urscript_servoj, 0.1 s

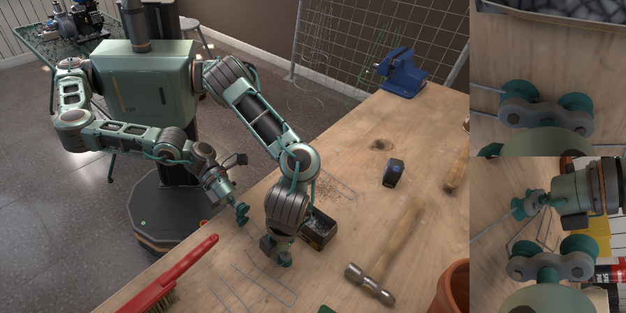R joints 93 -20 88 65 24 43 22, 595 338 55, 75 60 -27, 22 15 96, 40. L joints 120 6 -40 57 -58 -53 -26, 651 415 -10, 1 0 -100, 78 62 1, 40. Torso joints 504. Camera 976 326 614, -72 -2 -69, -2 100 0
servoj([1.6232, -0.3473, 1.5419, 1.1384, 0.4226, 0.7484, 0.3818]) # right
rq_move(0) # right
servoj([2.0914, 0.0989, -0.6901, 0.9900, -1.0149, -0.9189, -0.4527]) # left
rq_move(0) # left
set_torso([0.504])

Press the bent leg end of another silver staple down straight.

servoj([1.6043, -0.3493, 1.5093, 1.1356, 0.4058, 0.7432, 0.3768]) # right
servoj([2.0701, 0.1012, -0.6867, 0.9821, -1.0090, -0.9109, -0.4568]) # left
set_torso([0.502])
